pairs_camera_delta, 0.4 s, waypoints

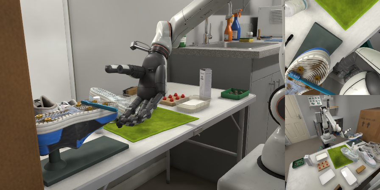R -71 4 783, -64 29 -71, 19 96 22, 133, tips 22 -13 176, 28 147 177, 6 136 178, -18 133 175, -39 128 154. Base. Camera 1072, -3 -97 -24

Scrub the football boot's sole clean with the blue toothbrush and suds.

position x=+0 y=-3 z=-1 rotation rx=+0.8 ry=-0.2 rz=-0.5 grip=+3 thumb thumb_x=+0 thumb_y=+0 thumb_z=+0 index index_x=+2 index_y=-2 index_z=+1 middle middle_x=+0 middle_y=+8 middle_z=-1 ring ring_x=+0 ring_y=+12 ring_z=-2 little little_x=+0 little_y=+15 little_z=-6 | base forward=+0 left=+0 turn_left=+0.0
